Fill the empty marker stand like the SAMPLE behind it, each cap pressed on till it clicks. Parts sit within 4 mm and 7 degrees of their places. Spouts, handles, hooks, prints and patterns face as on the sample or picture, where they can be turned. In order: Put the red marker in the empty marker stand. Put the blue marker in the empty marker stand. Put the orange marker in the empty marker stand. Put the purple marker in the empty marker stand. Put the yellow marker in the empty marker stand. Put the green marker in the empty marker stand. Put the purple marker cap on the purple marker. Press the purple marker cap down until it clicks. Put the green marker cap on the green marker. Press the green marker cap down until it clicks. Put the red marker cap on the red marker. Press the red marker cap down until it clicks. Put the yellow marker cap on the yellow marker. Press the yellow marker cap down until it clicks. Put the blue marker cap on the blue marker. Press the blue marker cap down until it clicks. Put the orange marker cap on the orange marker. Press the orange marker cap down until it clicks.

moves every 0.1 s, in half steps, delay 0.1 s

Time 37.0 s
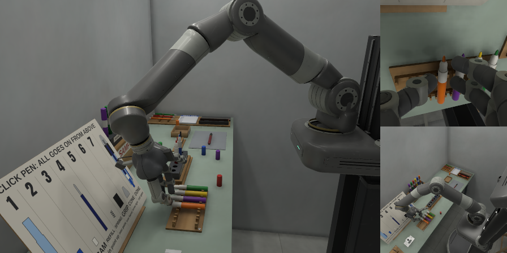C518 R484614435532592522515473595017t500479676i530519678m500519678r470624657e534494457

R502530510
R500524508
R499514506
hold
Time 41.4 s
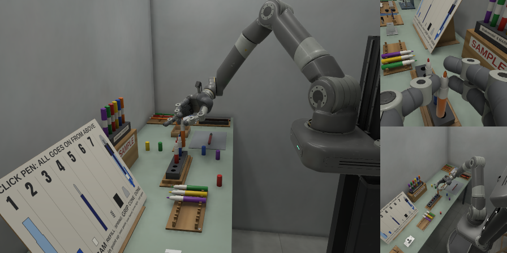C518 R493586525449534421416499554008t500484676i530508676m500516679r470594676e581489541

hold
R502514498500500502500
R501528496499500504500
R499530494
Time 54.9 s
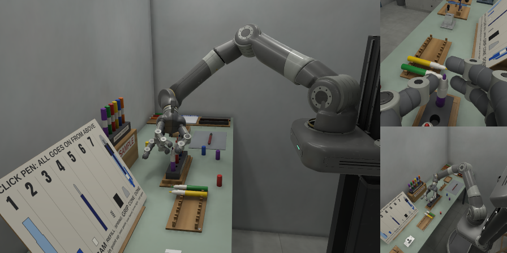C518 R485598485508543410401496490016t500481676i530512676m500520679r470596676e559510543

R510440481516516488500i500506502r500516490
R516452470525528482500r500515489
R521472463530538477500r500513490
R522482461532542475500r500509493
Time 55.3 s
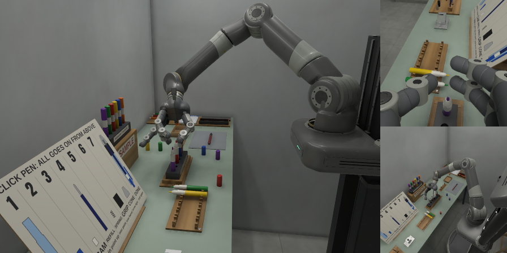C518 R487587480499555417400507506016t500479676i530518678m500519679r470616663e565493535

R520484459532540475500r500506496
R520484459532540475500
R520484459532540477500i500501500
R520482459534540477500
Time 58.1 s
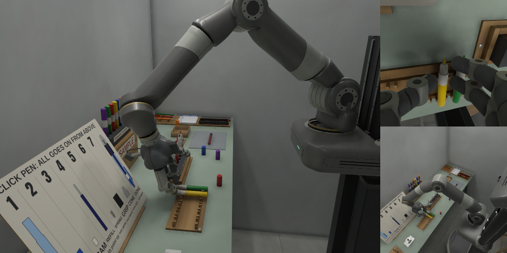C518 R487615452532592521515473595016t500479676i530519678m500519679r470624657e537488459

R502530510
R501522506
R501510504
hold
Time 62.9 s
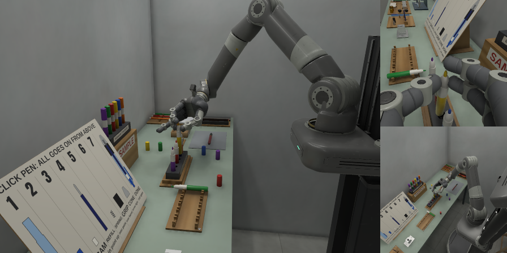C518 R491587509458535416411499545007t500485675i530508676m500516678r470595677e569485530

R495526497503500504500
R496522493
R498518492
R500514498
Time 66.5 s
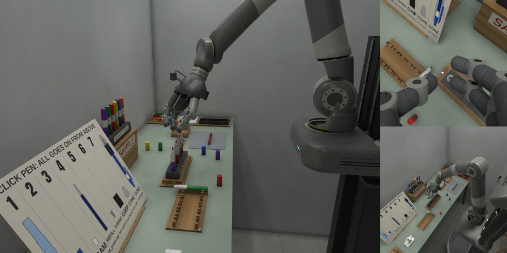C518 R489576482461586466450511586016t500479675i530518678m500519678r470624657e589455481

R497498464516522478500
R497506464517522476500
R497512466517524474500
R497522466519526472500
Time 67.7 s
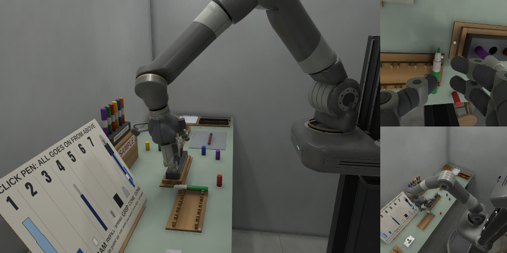C518 R488604461524595519510478597016t500479675i530518678m500519678r470624657e552474458

R498540492508510488500e460544484
R501516496503506495500
R502504500
hold
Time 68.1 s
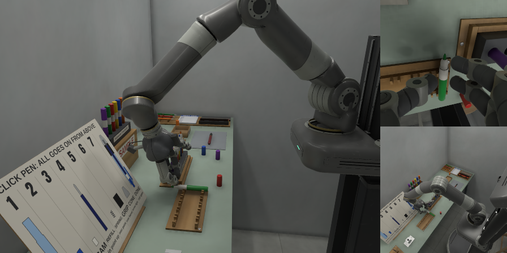C518 R488611459533592522515472595016t500479675i530518678m500519678r470624657e541486453

hold
R501516506
R502530510500500498500
R502536512
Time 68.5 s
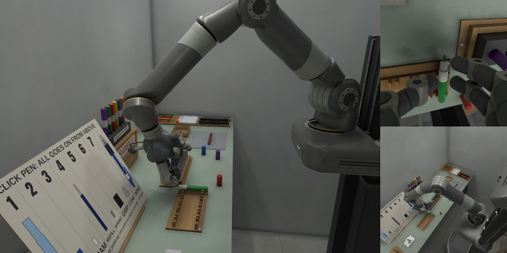C518 R488613460533592522515472595016t500479675i530518678m500519678r470624657e541486453

R502534512
R502528510498500500500
R501522506
R501512504
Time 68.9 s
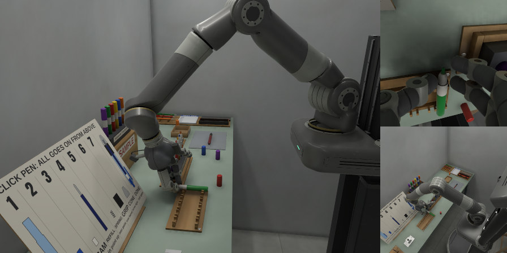C518 R488620462534592521515473595016t500479675i530518678m500519678r470624657e537490454

hold
Rt500499501i500501500
hold
Rt500502501i500496500m500495500
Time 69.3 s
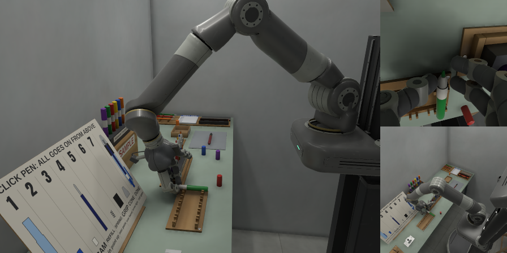C518 R488621462534592521515473595016t500480675i530518678m500519678r470624657e537490454

Rt500504501m500494500
Rt500504500
R500502502498500500500t500501499i500499500m500498499
R500498502t500507497i500496498m500494497r500496503
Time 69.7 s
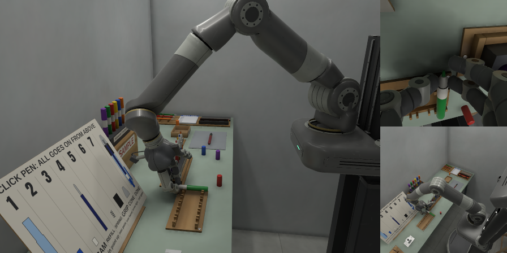C518 R488621462534592520515473595010t500482676i530515678m500515679r470624657e537490454

R500484498t500512494i500492496m500490495r500493506
R499464494502500500500t500515494i500491496m500489495r500492506
R495432497500498502500t500514494i500492497m500487495r500492506
R491406504497494505500t500513495m500484494r500492506
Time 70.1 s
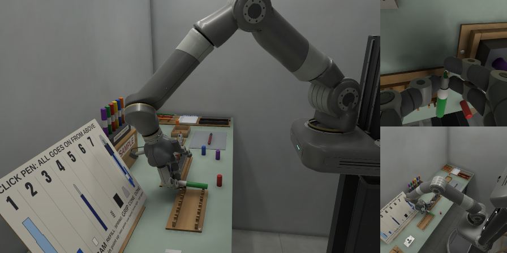C518 R488616461534592520515474595007t500485674i530507674m500516678r470617663e539488455

R482388512493490508500i500496499m500482493r500492505
R475382519490486512500r500492505
R470380523487482515500t500511496i500499500r500492505
R472380524483480516500t500510496m500482493r500492505
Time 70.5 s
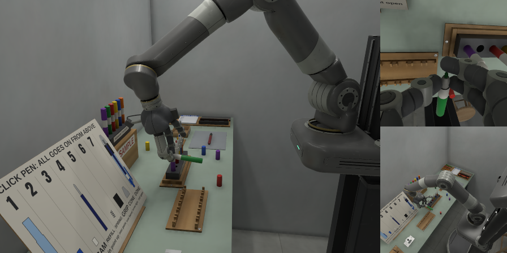C518 R483591464524596517508480598007t500486674i530504674m500517678r470608669e550476459

R481390526480476523500t500509497i500501501m500483494r500492505
R492410532475470528500t500508497m500485495r500491504
R507442533472466530500i500501501r500493503
R515476534472466532500t500507497i500501500m500488495r500495502
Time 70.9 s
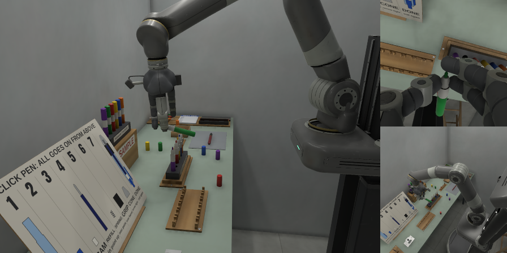C518 R480569470503600503489497599007t500486675i530505674m500516679r470598675e567463467

R522502528472468532500t500506498i500502501
R528516525474468530500t500505498m500489496
R530522524475470528500m500488495
R528522525475472526500t500504498i500502500
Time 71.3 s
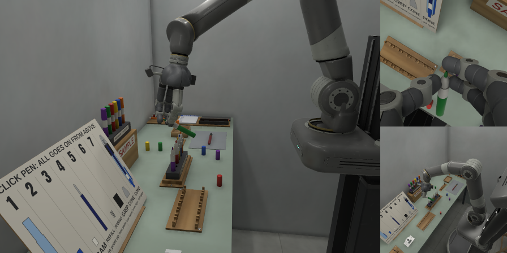C518 R485569476481596481463511592008t500485675i530506675m500516679r470595676e583456475

R525522523477474525500t500504499
R523520522477474525500
R523520520477474525500t500507498i500499500m500487496
R523522522477474525500t500509497m500487496
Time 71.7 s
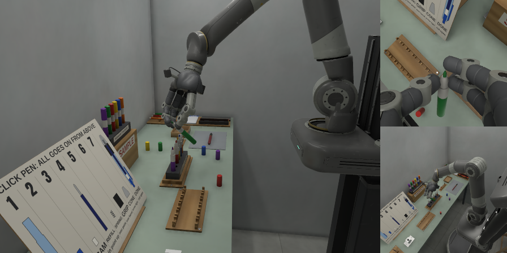C518 R490573480469586460443517580008t500484676i530508675m500515678r470595676e587456481

R523522524477472525500m500488496
R523522524477470527500
R524524526474468530500t500507497m500489496
R526526527472466532500t500506498i500501501
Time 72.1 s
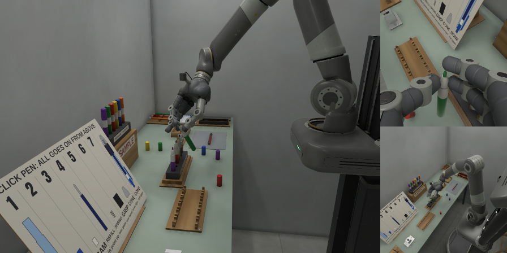C518 R496578485463567436421515560008t500484676i530507675m500515679r470595676e580460495

R525528530472466532500t500505498m500490497
R518528527472466532500i500502501m500491497e460568611
R487528525475470528500t500505498
R455526522480476523500t500504499
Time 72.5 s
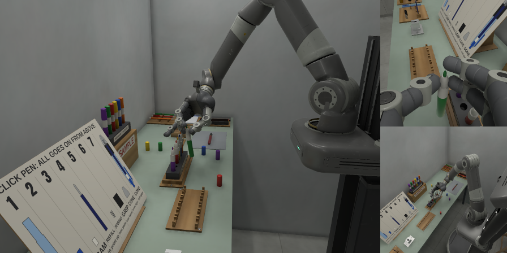C518 R499583490467546418408505539008t500484676i530508676m500515679r470595676e573470512

R450520513487484515500i500502501m500492497
R462510506493492508500r500501500
R482502502r500502499
Rt500504498r500503499
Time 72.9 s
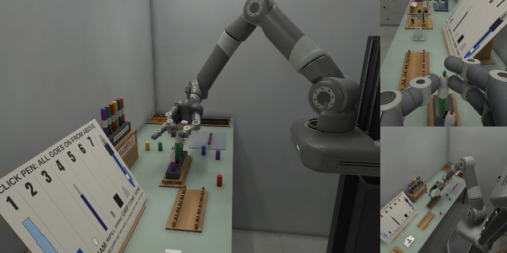C518 R490586493473536411404498529008t500483676i530510677m500515679r470595676e564484525

Rt500503499i500501500r500504498
Rm500493498r500505498
R500502500r500505497
R496510503498500500500m500493497
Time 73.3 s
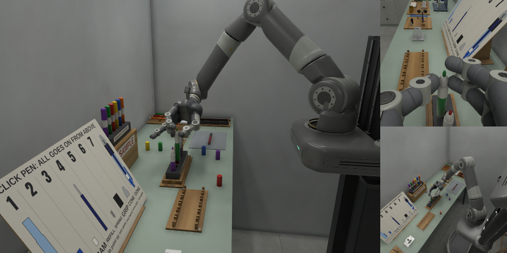C518 R490586493472536411404498529009t500483676i530510677m500515679r470600674e564485525

R491516504496500501500
R491516504496500501500
R494514501496500501500
R495516497t500505498
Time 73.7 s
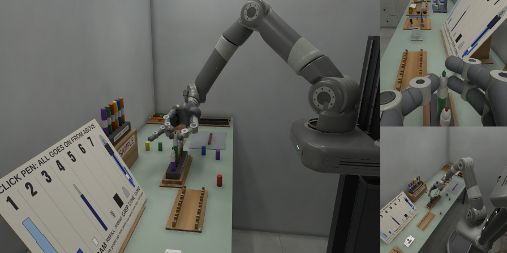C518 R488589494472534410404499529009t500483676i530511677m500515678r470602672e562488528

R496520493r500499501
R499518494r500498501
R502514498m500492497r500497502
Ri500499499r500497502
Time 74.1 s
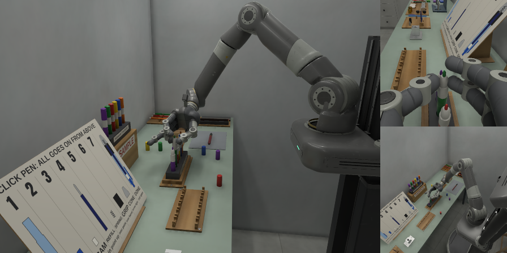C518 R487593493472533410404499529008t500483676i530511677m500515678r470601673e560491529

Rr500497502
Rt500505498r500497502
R500500500r500497501
Rt500506498m500491497r500497501
R500504500502500500500i500499500
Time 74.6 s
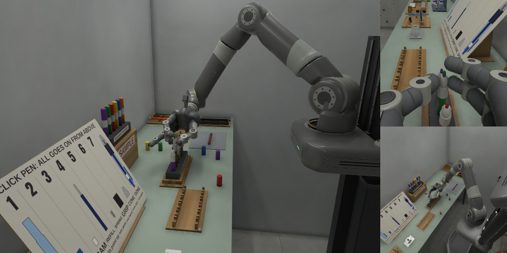C518 R487594493472533410404499529008t500483676i530509676m500515678r470597675e560492529

R500508500506500499500
R500510500507500496500r500499500
R500512498507500496500
R500512498508500498500
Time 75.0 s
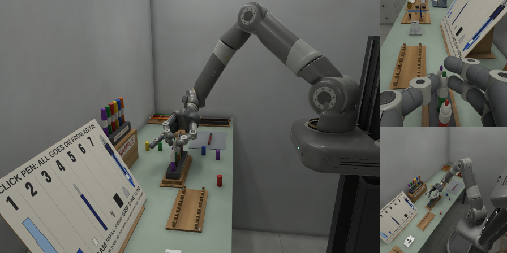C518 R487595493473537411404499529008t500483676i530509676m500515679r470595676e559491528

R500510500508500498500
R500510500508500498500
R500512500508500498500t500505498i500501500m500492497
R500512500508500498500r500501500
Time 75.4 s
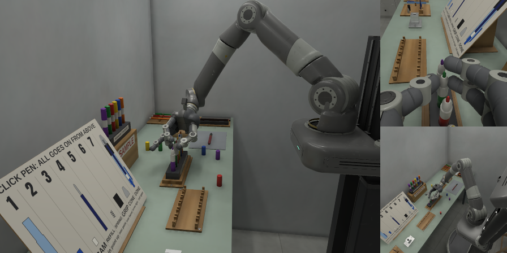C518 R487598493473542413404499529008t500483676i530509676m500515679r470594676e559490526

R500508500506500499500
R500504500504500499500
hold
Rt500506498
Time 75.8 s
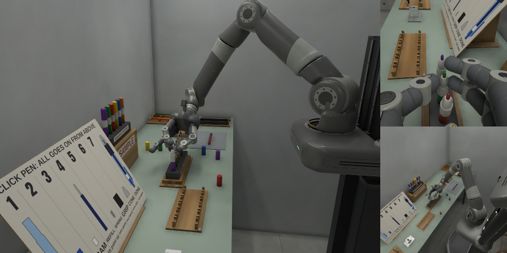C518 R487600493474546415404499529008t500483676i530509676m500515679r470596676e558489525

Rr500499500
Rt500504498m500493498
Rt500501499m500498499r500501500
R500500500500502498500t500499500i500501500m500501500r500501500
Rt500498500i500502500m500502500
R502500498500502500500t500497500i500504500m500503500
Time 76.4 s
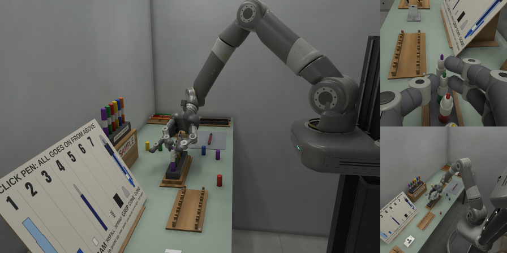C518 R487600493473546415405499530011t500482676i530510676m500516679r470596676e558489525

Rt500495500i500505500m500504500
R500496500500502500500t500489500i500514501m500511499r500514492
R498482500t500485500i500519502m500515500r500517491
R500464502i500517502m500513500r500517490
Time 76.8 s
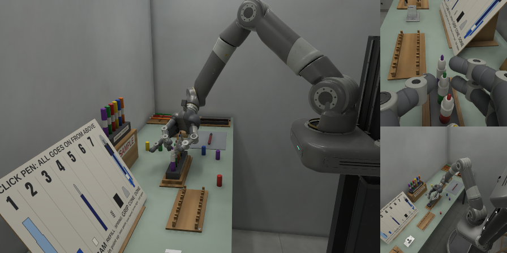C518 R487600493472546416405499531024t500475676i530519677m500523678r470602673e558488525

R508446507503508495500r500515489
R517438513505518487500r500512490
R528452517508530480500r500510492
R534472524511542475500
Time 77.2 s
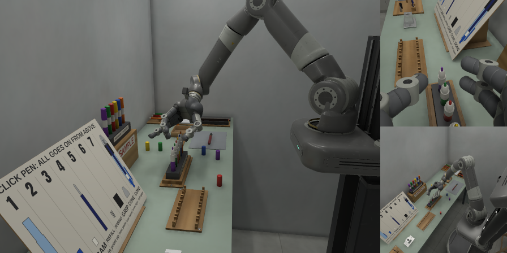C518 R490588495467551420409505540044t500466676i530532678m500533679r470621660e565479518

R536480525512546471500
R536482525512546471500
R534482526515546472500
R534484526514546470500
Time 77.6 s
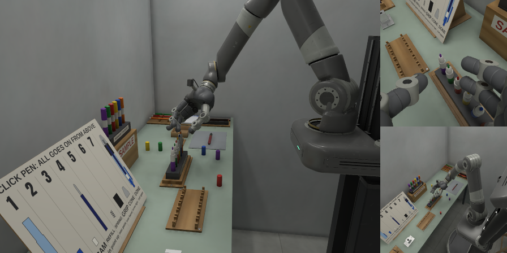C518 R497584501454566440431517571045t500465676i530532678m500534679r470625657e576465504

R536490527512546471500
R537500529512546471500
R540512533514546470500
R542522534514546470500
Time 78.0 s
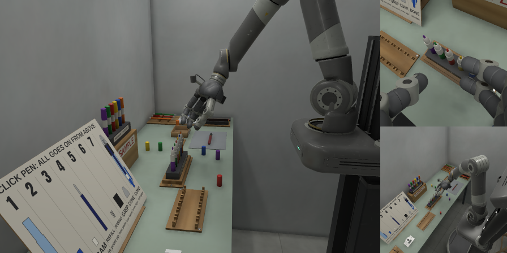C518 R506583508453580464465521591045t500465676i530532678m500534679r470625657e589457490

R544534536514546470500
R547546541514546470500
R550558543514548470500
R552568544514546470500
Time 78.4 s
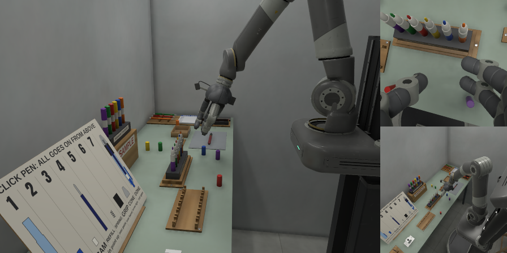C518 R516592517463592487505515599045t500465676i530532678m500534679r470625657e593455484

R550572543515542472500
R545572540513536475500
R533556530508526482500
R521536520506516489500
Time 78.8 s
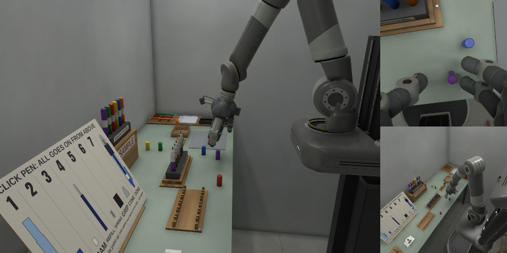C518 R528608526481598505538503593045t500465676i530532678m500534679r470625657e581458485

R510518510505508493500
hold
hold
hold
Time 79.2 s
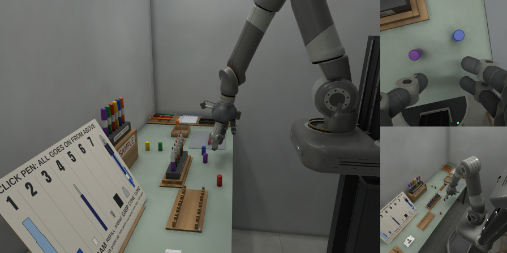C518 R529610528484598507541500591045t500465676i530532678m500534679r470625657e578459485

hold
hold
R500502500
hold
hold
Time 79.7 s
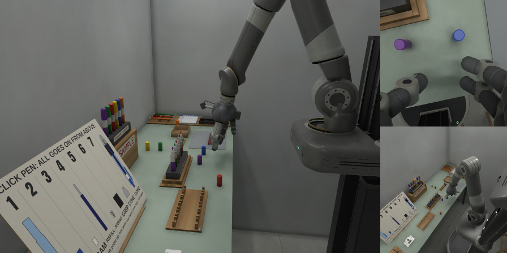C518 R529610528484598507541500591045t500465676i530532678m500534679r470625657e578459485

hold
R492490493500500502500
R481480486501498506500
R462476473504494509500
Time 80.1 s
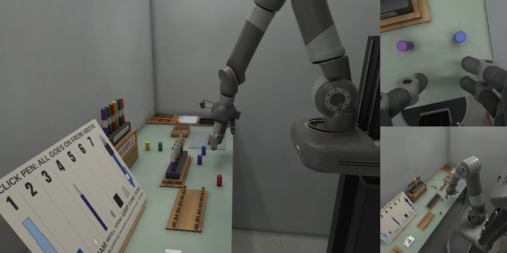C518 R528609527483598508541500591045t500465676i530532678m500534679r470625657e579459484

R445480462505492515500
R438498460506492519500
R446518464508492519500
R462526473505492515500
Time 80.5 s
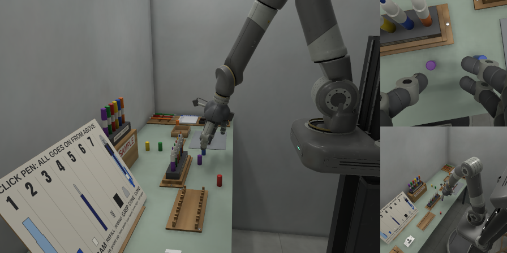C518 R516607519472595511535500594045t500465676i530532678m500534679r470625657e581458482

R476522483504494511500
R488512492
hold
hold
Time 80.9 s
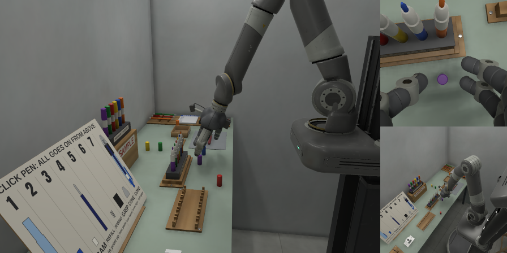C518 R511611516465593513532499595045t500465676i530532678m500534679r470625657e578460489

hold
hold
hold
R500524500t500508500i500493500m500492500
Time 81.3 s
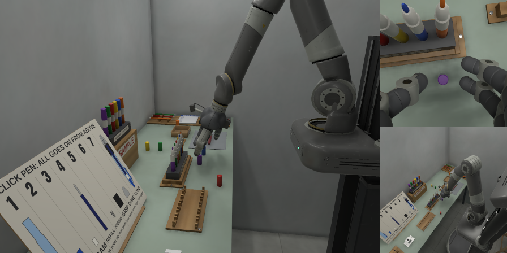C518 R511611516465593512532499595045t500465676i530532678m500534679r470625657e579460489

R500546502t500513500i500488500m500487500
R499544504t500513500i500488500m500487500
R498530500
R500514498t500506498i500495499m500494498r500498502
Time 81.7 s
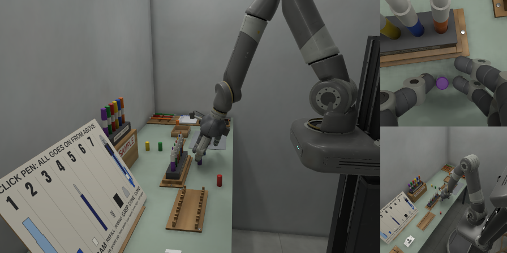C518 R511619516465593512532499595022t500476676i530522678m500522679r470625657e574464498

R500504500t500504500i500497500m500495500r500500499
Rt500505498i500496499m500495498r500499501
Rt500510496i500492497m500491497r500496503
R500498500t500514494i500490496m500488495r500494505
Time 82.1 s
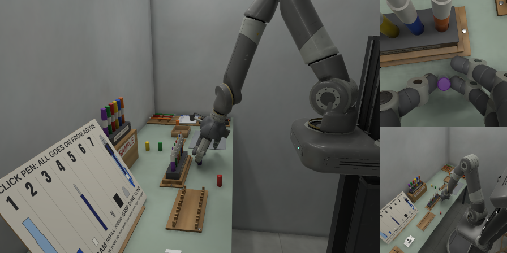C518 R511620516465593512532499595015t500480676i530517678m500518678r470622660e573465501

R500484500t500512495i500493497m500489496r500492507
R500468498t500510497m500488496r500493505
R500452492500496500500i500499500r500495504
R498442488500492500500t500507498r500495504
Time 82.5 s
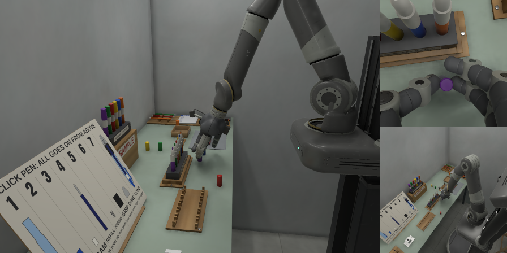C518 R511615516465593512532500595012t500484674i530509674m500519678r470612668e575463497

R496436480500484500500i500501501m500488496r500494504
R493430457502468500500t500505498i500502501m500489496r500497502
R491426437504456501500m500490496
R487428429504450501500t500504499i500502501m500491497
